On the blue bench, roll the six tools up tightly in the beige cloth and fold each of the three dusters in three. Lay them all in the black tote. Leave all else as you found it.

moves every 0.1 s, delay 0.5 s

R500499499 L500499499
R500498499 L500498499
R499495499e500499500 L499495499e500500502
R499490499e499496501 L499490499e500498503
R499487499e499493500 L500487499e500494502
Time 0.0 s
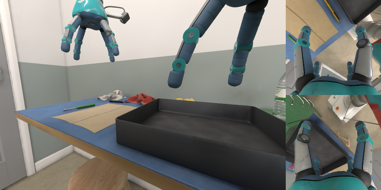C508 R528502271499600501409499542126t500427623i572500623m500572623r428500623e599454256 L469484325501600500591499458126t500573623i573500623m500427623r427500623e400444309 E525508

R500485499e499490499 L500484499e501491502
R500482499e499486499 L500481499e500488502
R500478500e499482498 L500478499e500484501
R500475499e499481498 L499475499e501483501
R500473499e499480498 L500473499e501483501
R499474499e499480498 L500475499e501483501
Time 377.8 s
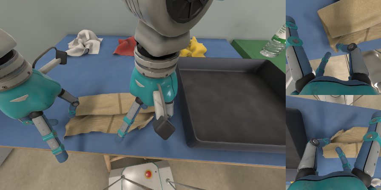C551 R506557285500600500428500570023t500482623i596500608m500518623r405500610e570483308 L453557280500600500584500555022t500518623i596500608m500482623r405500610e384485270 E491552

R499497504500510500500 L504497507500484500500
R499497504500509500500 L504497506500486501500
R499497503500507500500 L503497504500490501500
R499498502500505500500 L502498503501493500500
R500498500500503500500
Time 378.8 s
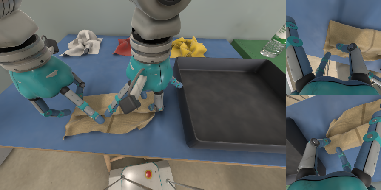C551 R504555289500600500456500590023t500482623i596500608m500518623r405500610e572484308 L457555287500600500546500589022t500518623i596500608m500482623r405500610e388489271 E491552

R503503499500497500500 L500503499500503500500
R505505499500496500500 L500506499500505500500
R506507498500495500500 L500507498500505500500
R506508498500495500500 L500507498500505500500e500501500
R506509499500496500500 L500508499500504500500e501502500
R505511499 L500508500e501504499
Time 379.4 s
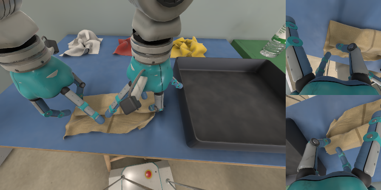C551 R505556289500600500453500588023t500482623i596500608m500518623r405500610e572484308 L457556287500600500549500587022t500518623i596500608m500482623r405500610e388489271 E491552

R503511499 L500508499e501504499
R501510499500500500500r496500496 L500507499
R500508499 L501506499
R500507499r495500495 L501504499
R501507498m500504503r498500498 L500503499
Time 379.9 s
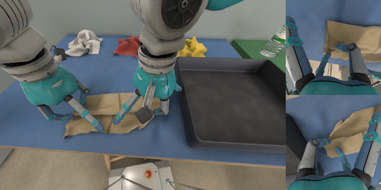C551 R508562289500600500447500585023t500482623i596500608m500518623r407500611e574487307 L456561287500600499555501584022t500518623i596500608m500482623r405500610e389491271 E491552

R500505499m500506504r501500500
Rm500508504
Rm500510505r498500498
R501502499m500511506r498500498
Rm500513506
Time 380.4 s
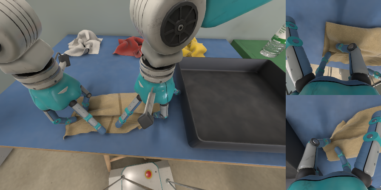C551 R508565289500600500447500585017t500482623i596500608m500512620r406500610e574489307 L457565287500600500555500584022t500518623i596500608m500482623r405500610e389493270 E491552

Rm500514506 L500499500
Rm500515506
Rm500516506r496500497 L500500501
Rm500517506
Rm500517506
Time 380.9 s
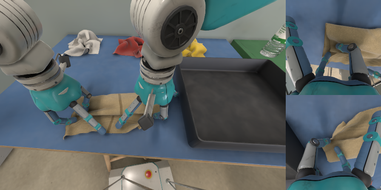C551 R508565289500600500447500585017t500482623i596500608m500512621r410500613e574489307 L457565287500600500555500584022t500518623i596500608m500482623r405500610e389493270 E491552

Rm500518506r497500497
Rm500518506r497500497
Rt500505500m500502503 Lt500496501m500505500
Rm500499502 L499499499
R501503500t500505500m500498502 Lt500495500m500506500
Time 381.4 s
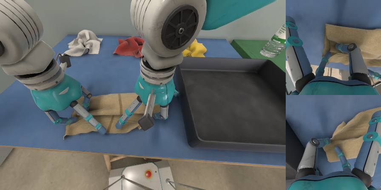C551 R508565289500600500447499585019t500482623i596500608m500514622r407500611e574489307 L457565287500600500555500584022t500517623i596500608m500482623r405500610e389493270 E491552

Rt500505500m500498502 L499499499t500494500m500506500
R501500499t500505500m500498501 L499499498t500494499m500506499
R501500498t500505500m500497501 L499499498t500494499m500506499
Rt500505500m500496501 L499499498t500494500m500506500
R501499498t500505500m500496501 Lt500495500m500505500
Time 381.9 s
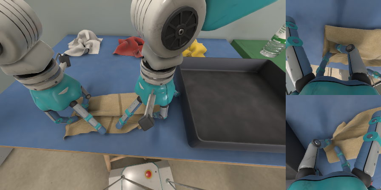C551 R508565289500600500447500585011t500486623i596500608m500510622r407500612e574489306 L456565287500600500555500584014t500514624i596500608m500486624r405500610e389493270 E491552

Rt500506500m500494502 L500499498t500495500m500506501
R501499498t500506500m500492501 L499499498t500494499m500508501
Rt500506499 Lt500498499m500509500
Rt500507496i499500501m500487495 Lt500490495i499500501m500513494r499500499
Rt500513491i495500504m500478488r499500499 Lt500484491i496500503m500521488r502500502
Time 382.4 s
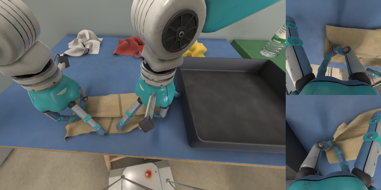C551 R508566288500600500447500585000t500494624i596500608m500506624r408500612e574489306 L456564286500600500555500584001t500507624i596500608m500493624r405500610e389492270 E491552

R501501499t500518488m500471482r502500501 Lt500479487i495500504m500527482r505500504
Ri495500504m500472483r504500503 Lt500480488i495500504r507500505
Ri495500504r504500503 Li495500504r506500505
Rt500516490i495500504 Li495500504m500527483r506500504
Ri494500504r501500501 Li494500504r506500504
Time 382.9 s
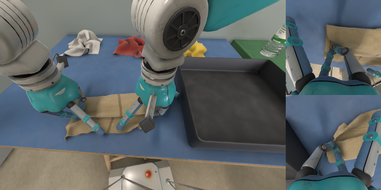C551 R508565288500600500447500585000t500496624i595500609m500504627r408500612e574489306 L456564286500600500555500584000t500508626i595500609m500495627r406500610e388492270 E491552

Ri494500504 Li494500504
R501499499i494500504 L500500499i494500504r505500503
R501498499i494500503 L500498499i494500503r504500502
R500496499i495500503 L500496500i494500503
R500494500i496500502e499494502 L500494500i494500503r503500501
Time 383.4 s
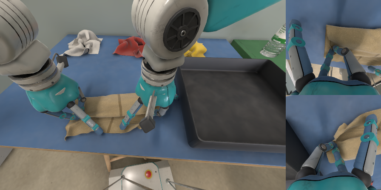C551 R508565288500600500447500585000t500496624i588500615m500503627r415500618e574489306 L456564286500600500555500584000t500507625i588500615m500495627r415500617e388492270 E491552

R500492500i496500502 L500492500i495500502r503500501
R500492500 L500492500r503500502
R500492500 L500493500i498500501r503500501
R500493500i498500501 L500493500
R500494500 L500493500
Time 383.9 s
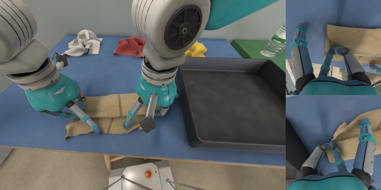C551 R509564288500600500447500585000t500496624i579500620m500503627r415500618e574488307 L456563286500600500555501584000t500507625i578500620m500495627r421500620e388492270 E491552

R500495500t500500499i504500498m500498499r498500498 L500495500
Ri511500494m500501497r494500495 L501496500
R500498499t500500499i514500491r492500494
Rt500502498i513500491m500498495
Rt500503498m500495496 L500499499
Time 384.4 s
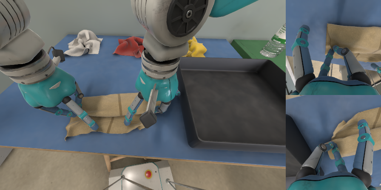C551 R509561288500600500447500585000t500496624i576500622m500503627r415500618e574486307 L456560286500600500555500584000t500507625i576500622m500495627r425500622e388490270 E491552

Rt500503498i503500498m500493496
Rt500503498i499500501m500492495
Ri496500503m500493496r499500499
Ri496500503 L500499499
Rt500502499i496500503r500500499
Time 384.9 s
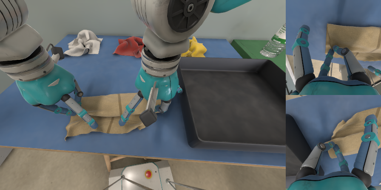C551 R508560288500600500447500585000t500496623i591500612m500506625r409500613e574486307 L456559286500600500555500584000t500507625i575500622m500495627r425500622e388489271 E491552

Rr502500501
Rr504500503 L500499499
hold
Rt500501498m500494496
R500498500500497500500t500497500i502500498m500499498r499500499
R501498500500493500500t500488501i506500495m500509499r494500495
R501498500500488500500t500483501i509500493m500515500r491500493
R501497499500485500500i507500495
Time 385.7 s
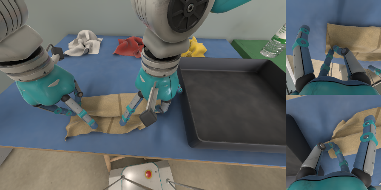C551 R508560288500600500447500585000t500497622i587500616m500506624r412500615e574486308 L456559286500600500555500584000t500507625i575500622m500495627r425500622e388490270 E491552

R501497499500484500500t500493500i505500496
R501497500500484500500m500504500
R501497500500484500500m500501500
R501497500500484500500t500501500i502500498
R501498499500484500500m500499500
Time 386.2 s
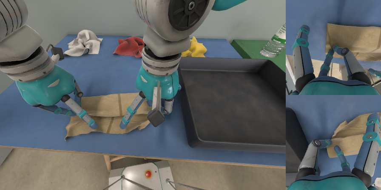C551 R509560289500600500434500575022t500481623i594500610m500517623r405500609e574484308 L456559286500600500555500584000t500507625i575500622m500495627r425500622e388490270 E491552

R501498499500485500500e498492502
R501497500500486500500t500501501
R501497500500487500500m500499500
R501498499500490500500t500501500
R501498499500493500500
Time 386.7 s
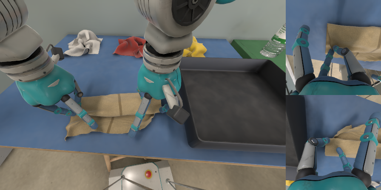C551 R509559289500600500414500551027t500480623i595500610m500520623r404500608e574481309 L456559286500600500555500584000t500507625i575500622m500495627r425500622e388490270 E491552

hold
hold
R499499499500503500500t500503500i501500499m500497500
R497498499501507500500t500504499m500494498
R495498498501512500500t500502500m500497500
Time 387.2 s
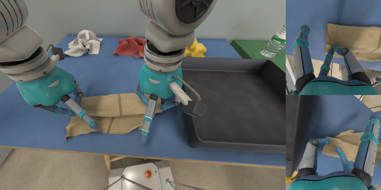C551 R510558289500600500405500531024t500481623i595500609m500519623r404500608e573478309 L456559286500600500555500584000t500507625i575500622m500495627r425500622e388490270 E491552

R494498497500515500500t500504498i501500499m500493497
R494498498500516500500t500500501i502500498m500501501
R494498498500516500500
R494498497500516500500
R494498497500516500500t500499500
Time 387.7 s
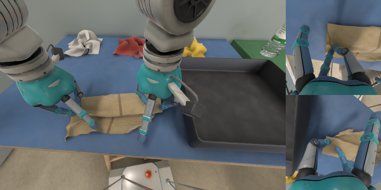C551 R509558289500600500409500540017t500485623i595500610m500515623r404500608e572479309 L456559286500600500555500584000t500507625i575500622m500495627r425500622e388490270 E491552

R495499498500516500500
R495499498500516500500
R495500498501516500500
R494501498501516500500
R494503498500516500500
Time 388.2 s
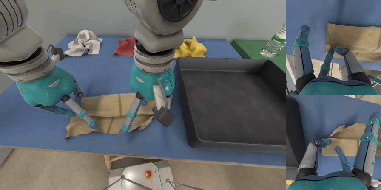C551 R505558288500600500427501569018t500484623i594500610m500516623r404500608e570482308 L456559286500600500555500584000t500507625i575500622m500495627r425500622e388490270 E491552

R495505498500515500500
R496506499500514500500
R497507499500512501500e498506498
R499509499500507501500
R500510500
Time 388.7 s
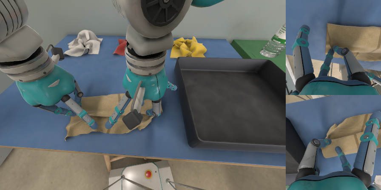C551 R502559287500600500449500586019t500484623i594500610m500516623r404500608e568486307 L456559286500600500555500584000t500507625i575500622m500495627r425500622e388490270 E491552

R500508499
R500506499
R500504500m500505502
Rm500506503
Rm500508503
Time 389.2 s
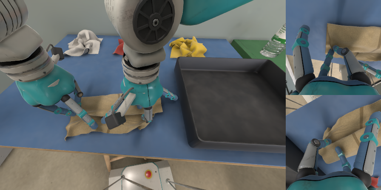C551 R501564287500600500465500594016t500484623i594500610m500513622r404500608e567490306 L456559286500600500555500584000t500507625i575500622m500495627r425500622e388490270 E491552

R501501500500500499500m500509504
Rm500510504
Rm500511505
Rt500504500i502500498m500504504
Rt500505500m500501503
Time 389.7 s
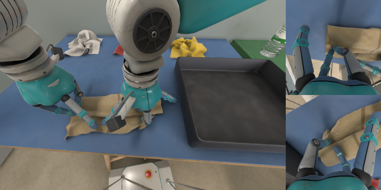C551 R501565287499600500465500594013t500484623i594500610m500510621r404500608e567491306 L456559286500600500555500584000t500507625i575500622m500495627r425500622e388490271 E491552

Rt500505500m500499502
Rt500505500m500498501
Rt500505500m500498501
Rt500505500m500498502
Rt500505500m500498502
Rt500505500m500497502
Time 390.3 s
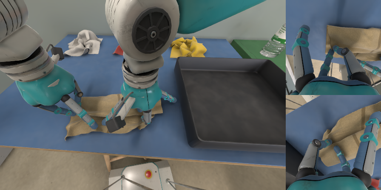C551 R501565287500600500465500594008t500488623i594500610m500509622r404500608e567491306 L456559286500600500555500584000t500507625i575500622m500495627r425500622e388490271 E491552

R501500499t500506499m500495502
Rt500507499m500494501
Rt500506497i502500498m500493498
R501500499t500512493i500500499m500486493r502500502
Rt500518489i498500502m500477487r505500504
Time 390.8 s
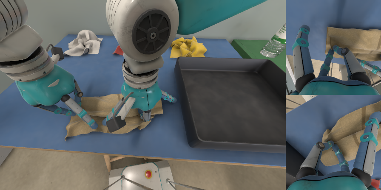C551 R501565287500600500465500594000t500493624i594500611m500504623r404500608e567491306 L456559286500600500555500584000t500507625i575500622m500495627r425500622e388490270 E491552

R501499498t500519488i496500504m500474485r507500505
Ri495500504r506500505
Ri495500504r505500504
Ri495500503r506500504
R500498499t500520488i497500502
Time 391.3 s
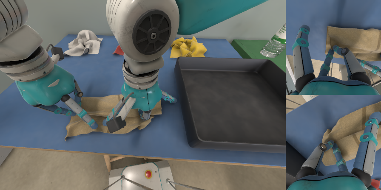C551 R501565287500600500465500594000t500494625i593500612m500502626r404500609e567491306 L456559286500600500555500584000t500507625i575500622m500495627r425500622e388490270 E491552

Ri498500501m500476485r505500503
Ri496500502r506500503
Rr506500503
Ri496500502r505500503
Ri496500502r505500502
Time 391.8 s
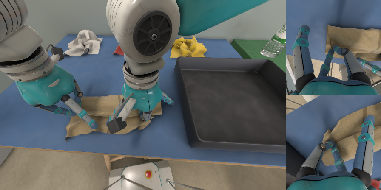C551 R501565286500600500465500594000t500493626i585500617m500500625r414500617e567491306 L456559286500600500555500584000t500507625i575500622m500495627r425500622e388490270 E491552

Ri496500502
Ri496500502
hold
Ri497500501
hold
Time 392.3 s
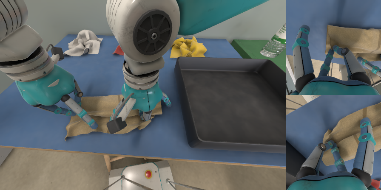C551 R501565286500600500465500594000t500493626i581500619m500500625r421500621e567491306 L456559286500600500555500584000t500507625i575500622m500495627r425500622e388490270 E491552

R500497499
R500495499
R501494500
R501493500
R500492500
R500493500
R500494500
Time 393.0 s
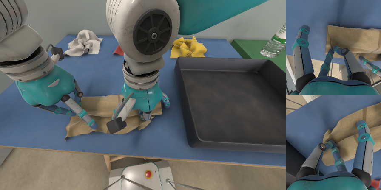C551 R501565286500600500465500594000t500493626i575500622m500500625r425500622e567491306 L456559286500600500555500584000t500507625i575500622m500495627r425500622e388490270 E491552

R500494500t500504498i507500497m500502499r493500497
Rt500503498i513500493m500504498r487500493
R500497499i515500491r485500491
Rt500503498i513500491m500501497r488500492
Rt500503498i509500494m500497497r492500494
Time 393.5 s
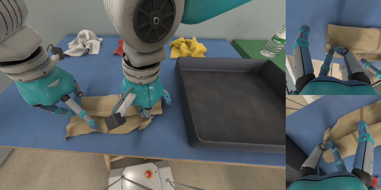C551 R501561287500600500465500594000t500493626i575500622m500500625r425500622e567489306 L456559286500600500555500584000t500507625i575500622m500495627r425500622e388490270 E491552

Rt500503498m500495497r496500497
Rt500504497i500500501m500493496r499500500
Rm500493496r503500502
R501497500500499500500t500502498m500495496 L500498499
R502495500500496500500t500493500i502500498m500505499r501500500 L500496500
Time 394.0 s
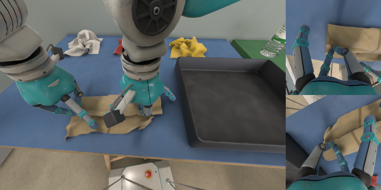C551 R501560287500600500465500594000t500495624i590500613m500506624r409500613e567488307 L456559286500600500555500584000t500507625i575500622m500495627r425500622e388490270 E491552

R503493500500492500500t500482501m500516500r495500496 L500494502
R503490500500489500500t500479500m500520500r494500495 L500492503
R503488500500487500500t500485500i502500498 L500491504
R504488500500486500500 L500491504
R505488501500486500500i503500498 L500491505
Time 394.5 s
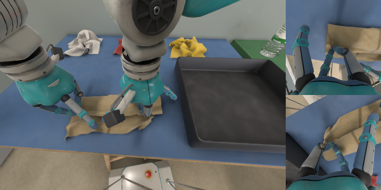C551 R501560287500600500463500593000t500495623i591500613m500505623r410500613e568488307 L456559286500600500555501584000t500507625i575500622m500495627r425500622e388489271 E491552

R505488503500486500500 L500491506501501500500
R504489504500485500500t500501500 L500492506
R505490506500485500500i503500497m500499500 L501493506500502500500
R505492507500486500500i503500497e506487503 L501493507500503500500
R505494508500487500500i503500497 L501493508500503500500
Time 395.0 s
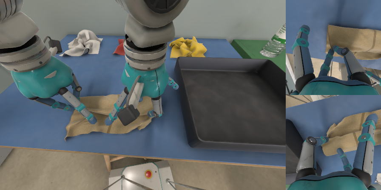C551 R503555287500600500443500582037t500474623i590500614m500525623r404500608e569482308 L456555288500600500555500584000t500507625i575500622m500495627r425500622e388487272 E491552

R505495509500487500500 L500494507500503500500
R505495509500487500500 L500494507500503500500
R505495509500488500500 L501494507500503500500
R504495508500490500500 L501494507500503500500
R503496506500492500500 L500495506
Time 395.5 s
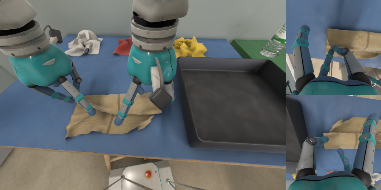C551 R506550291500600500423500564037t500475623i591500613m500525623r404500608e572476310 L456551293500600500558500582000t500507625i575500622m500495627r425500622e388484273 E491552

R503497505500493500500 L500496504501501500500
R502497503500495500500 L500497502
L500498500500501500500
hold
R500499499
